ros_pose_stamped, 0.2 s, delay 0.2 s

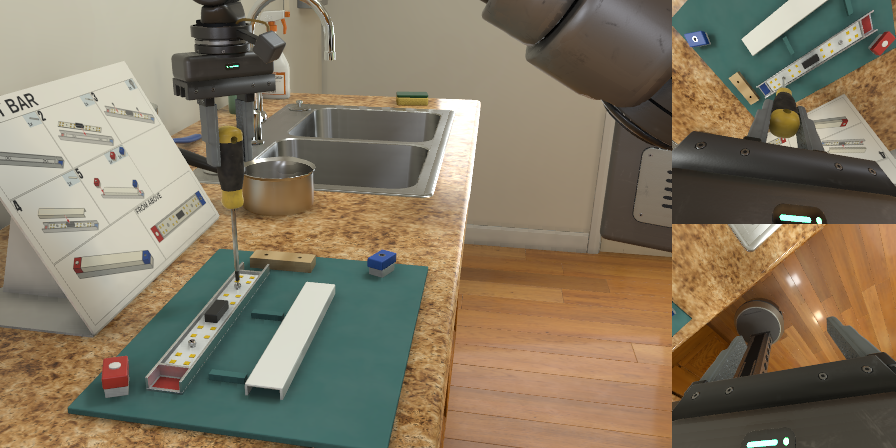R 409 -376 312, 0 0 -100, 0 -100 0, 110. L 561 232 202, -2 0 -100, 40 92 0, 31. Camera -13 859 427, 52 -78 -35, -83 -55 0
right_pose: {position: {x: 0.4092, y: -0.3755, z: 0.3124}, orientation: {x: 1.000, y: 0.000, z: 0.000, w: 0.000}}
right_gripper: {position: 0.1100}
left_pose: {position: {x: 0.5608, y: 0.2317, z: 0.2021}, orientation: {x: -0.204, y: -0.979, z: 0.001, w: 0.008}}
left_gripper: {position: 0.0308}

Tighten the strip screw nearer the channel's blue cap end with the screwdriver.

right_pose: {position: {x: 0.4090, y: -0.3760, z: 0.3125}, orientation: {x: 1.000, y: 0.000, z: 0.000, w: 0.000}}
left_pose: {position: {x: 0.5602, y: 0.2311, z: 0.1935}, orientation: {x: -0.387, y: -0.922, z: -0.002, w: 0.005}}
left_gripper: {position: 0.0000}
